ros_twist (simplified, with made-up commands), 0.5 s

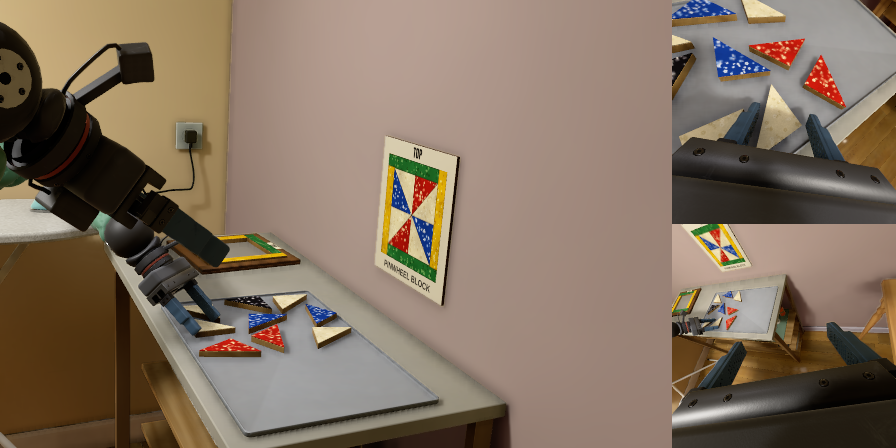R 466 -568 372, 74 32 -60, 31 -94 -12, 110. L 675 34 28, 53 -52 -67, -70 -72 0, 63. Base. Camera 311 -1188 540, 44 87 -24, 90 -44 7

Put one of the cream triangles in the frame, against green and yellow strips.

right_twist: {linear: {x: 0.000, y: 0.000, z: 0.000}, angular: {x: 0.00, y: 0.00, z: 0.00}}
right_gripper: {position: 0.110}
left_twist: {linear: {x: -0.002, y: 0.000, z: -0.002}, angular: {x: 0.00, y: 0.00, z: 0.00}}
left_gripper: {position: 0.046}
cmd_vel: {linear: {x: 0.000, y: 0.000}, angular: {z: 0.000}}
